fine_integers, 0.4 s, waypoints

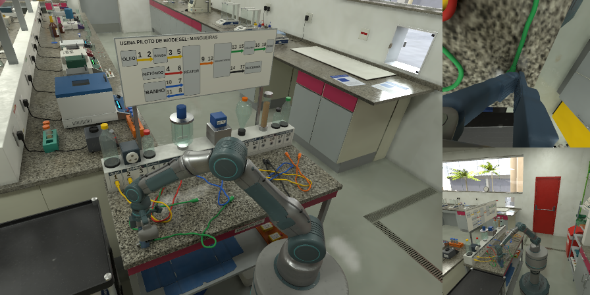R 305 531 16, -18 4 -98, -98 -8 18, 0. Base. Camera -462 527 962, 78 -30 -55, -34 -94 4
30483,53138,1601,22298,-20635,-2411,0,0,0,0

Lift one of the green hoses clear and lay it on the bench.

30199,53102,1588,22305,-20630,-2441,3600,1,-17,-2
